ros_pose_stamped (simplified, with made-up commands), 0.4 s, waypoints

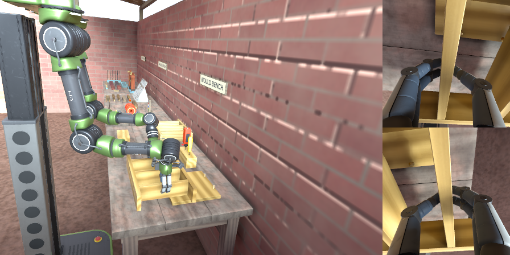R 457 -310 120, 0 0 -100, 1 -100 0, 11, tips 0 -13 144, 12 15 146, -12 15 146. L 455 -56 122, 0 0 -100, 1 -100 0, 11, tips 0 14 144, 12 -14 146, -12 -14 147. Base. Camera 197 -1247 745, 35 88 -31, 94 -34 8
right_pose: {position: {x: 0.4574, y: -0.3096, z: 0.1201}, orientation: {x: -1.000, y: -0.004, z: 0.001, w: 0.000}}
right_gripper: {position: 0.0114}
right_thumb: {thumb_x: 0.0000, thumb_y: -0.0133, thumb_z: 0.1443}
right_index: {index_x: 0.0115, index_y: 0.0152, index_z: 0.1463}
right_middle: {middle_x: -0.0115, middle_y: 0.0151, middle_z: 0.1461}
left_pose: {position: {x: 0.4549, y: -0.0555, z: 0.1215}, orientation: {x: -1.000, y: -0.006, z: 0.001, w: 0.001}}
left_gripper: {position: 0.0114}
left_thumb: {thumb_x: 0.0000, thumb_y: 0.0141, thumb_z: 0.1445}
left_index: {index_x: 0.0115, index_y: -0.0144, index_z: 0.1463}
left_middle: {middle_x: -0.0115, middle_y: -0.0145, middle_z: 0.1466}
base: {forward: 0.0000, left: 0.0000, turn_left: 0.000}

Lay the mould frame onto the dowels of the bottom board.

right_pose: {position: {x: 0.4564, y: -0.3092, z: 0.1229}, orientation: {x: -1.000, y: -0.004, z: 0.000, w: 0.001}}
right_gripper: {position: 0.0000}
right_thumb: {thumb_x: 0.0000, thumb_y: 0.0147, thumb_z: 0.1283}
right_index: {index_x: 0.0115, index_y: -0.0128, index_z: 0.1324}
right_middle: {middle_x: -0.0115, middle_y: -0.0118, middle_z: 0.1322}
left_pose: {position: {x: 0.4543, y: -0.0557, z: 0.1242}, orientation: {x: -1.000, y: -0.007, z: 0.000, w: 0.000}}
left_gripper: {position: 0.0004}
left_thumb: {thumb_x: 0.0000, thumb_y: -0.0151, thumb_z: 0.1278}
left_index: {index_x: 0.0115, index_y: 0.0126, index_z: 0.1323}
left_middle: {middle_x: -0.0115, middle_y: 0.0144, middle_z: 0.1316}
base: {forward: 0.0068, left: 0.0000, turn_left: 0.000}
